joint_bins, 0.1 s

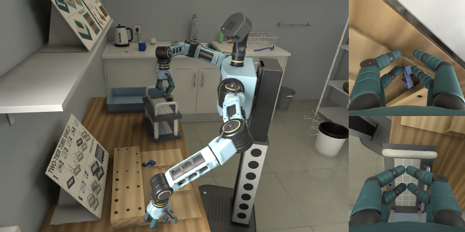R joints 102 22 -86 97 -72 91 -137, 416 0 282, -8 13 -99, 85 53 0, 0, tips 19 -10 129, 19 6 128, -19 8 128, -19 -8 128. L joints 91 100 -121 76 -70 60 22, 299 623 26, 11 -15 -98, 58 81 -6, 20, tips 19 18 131, 19 -18 131, -19 -19 131, -19 16 131. Torso joints 716. Base. Camera 126 1247 859, 16 -86 -49, -98 -20 2

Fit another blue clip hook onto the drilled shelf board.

128 128 128 128 128 128 128 0 128 135 123 128 121 119 128 120 119 128 136 119 128 128 128 128 128 128 128 26 128 127 128 128 129 128 128 129 128 128 127 128 128 128 128 128
